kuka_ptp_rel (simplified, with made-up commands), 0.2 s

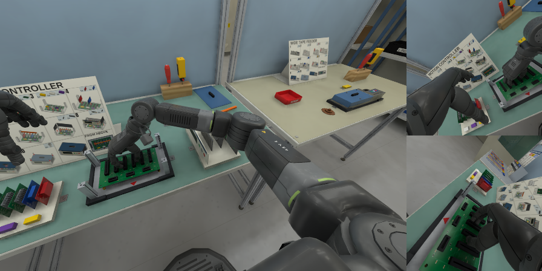R joints 79 12 -76 76 95 -63 -34, 491 93 49, 0 4 -100, -1 100 4, 36, tips 15 21 124, 23 72 125, 6 72 125, -10 43 56, -22 42 51. L joints 107 56 -69 119 79 -97 60, 438 222 273, 0 0 -100, -100 0 0, 96, tips 15 12 123, 21 -106 124, 4 -106 125, -13 -107 122, -28 -104 102. Torso joints 270. Base. Camera 100 -30 503, 65 -29 -70, -38 -92 2

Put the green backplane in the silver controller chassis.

R: PTP_REL {A1 -0.28, A2 0.14, A3 -0.03, A4 -0.05, A5 -0.07, A6 0.12, A7 -0.30}
R: GRIP(21.7)
